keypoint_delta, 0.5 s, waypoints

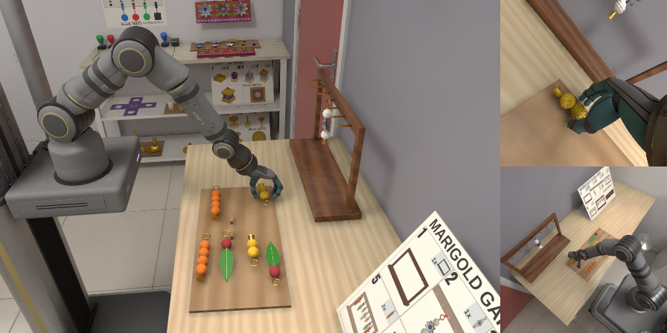R 28 676 889, 0 100 0, 99 0 15, 40, tips 13 13 104, 18 65 105, 3 66 105. Base. Camera 703, -1 55 84, 100 2 0

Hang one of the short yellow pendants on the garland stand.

R499502500521501505483500499t500508500i499491500m500491500 B500501500
